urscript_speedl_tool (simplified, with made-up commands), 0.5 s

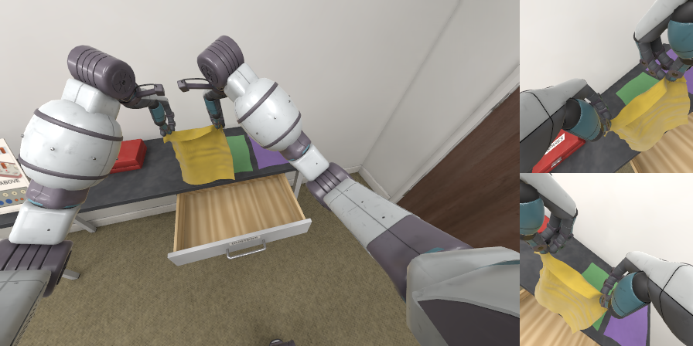R -152 360 566, 1 100 -2, -37 2 93, 0, tips 25 55 150, 30 74 152, 6 60 154. L -323 362 523, -1 100 -2, 10 -1 -99, 0, tips 24 -63 148, 30 -80 153, 7 -54 151. Base. Head -14 48. Camera 1487, 0 74 67, 100 0 0

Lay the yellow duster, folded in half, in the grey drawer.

right: speedl(in_tool([0.000, 0.000, 0.000, 0.00, 0.00, 0.00]), a=5)
right: rq_move(255)
right: set_thumb([0.000, 0.000, 0.000])
right: set_index([0.000, 0.000, 0.000])
right: set_middle([0.000, 0.000, 0.000])
left: speedl(in_tool([0.000, 0.000, 0.000, 0.00, 0.00, 0.00]), a=5)
left: rq_move(255)
left: set_thumb([0.000, 0.000, 0.000])
left: set_index([0.000, 0.000, 0.000])
left: set_middle([0.000, 0.000, 0.000])
set_base([0.001, 0.002, 0.002])
set_head([0.00, 0.00])
